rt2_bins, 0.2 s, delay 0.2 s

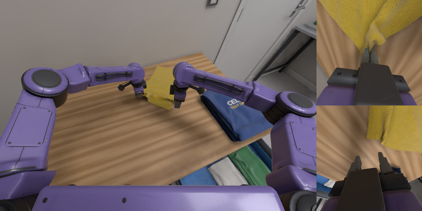R 519 -101 935, 10 -1 -100, 99 -11 10, 53. L 617 116 866, 15 4 -99, -95 -26 -16, 7. Base. Head 0 56. Camera 121 0 1481, 56 0 -83, 0 -100 0

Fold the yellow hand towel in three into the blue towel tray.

0 133 136 119 129 128 119 123 130 129 128 128 128 112 237 128 128 128 128 128
